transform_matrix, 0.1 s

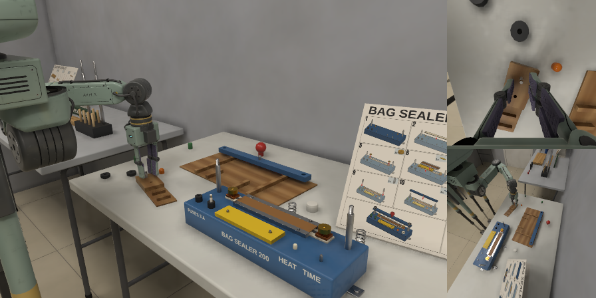R 533 118 42, 0 0 -100, 100 5 0, 28. Base. Camera 17 -796 462, 64 69 -33, 73 -69 -4
matrix: -0.049 0.999 -0.002 0.533 0.999 0.049 -0.004 0.118 -0.004 -0.002 -1.000 0.042; gripper: 0.028
base: 0.000 0.000 0.000

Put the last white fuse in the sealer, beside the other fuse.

matrix: -0.049 0.999 -0.001 0.533 0.999 0.049 -0.004 0.118 -0.004 -0.001 -1.000 0.042; gripper: 0.000
